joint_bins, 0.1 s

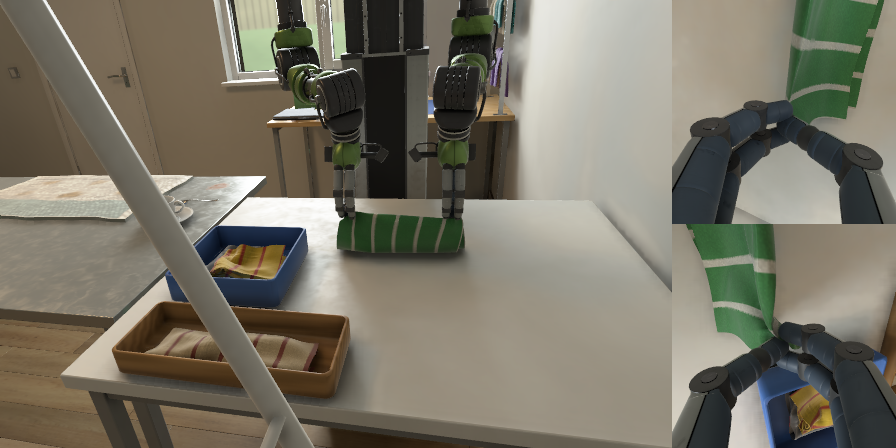R joints -29 0 92 10 -110 30, 428 -37 108, 35 0 -94, 94 1 35, 0, tips 0 -5 144, 12 4 147, -12 -1 144. L joints -8 -6 99 3 -112 9, 428 173 107, 34 0 -94, -94 -1 -34, 0, tips 0 3 141, 12 -2 143, -12 1 145. Torso joints 777. Base. Camera 1213 123 451, -88 -21 -42, -20 98 -7

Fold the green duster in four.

131 134 118 129 129 125 0 128 128 128 128 128 128 128 128 128 129 134 118 128 129 127 0 128 128 128 128 128 128 128 128 128 128 128 128 128
